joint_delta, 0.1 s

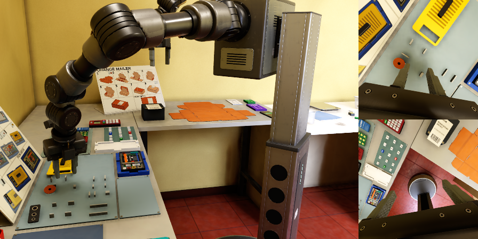R joints 128 -3 -133 95 -42 35 -173, 525 -43 335, 0 0 -100, 0 -100 0, 110. L joints 69 81 -108 85 -36 6 -106, 403 616 54, 25 -13 -96, -36 -93 3, 41. Torso joints 833. Base. Camera -372 1175 476, 52 -81 -27, -84 -54 2

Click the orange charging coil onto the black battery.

R500501500500500500499500 L516458445329529673317500 B500500500
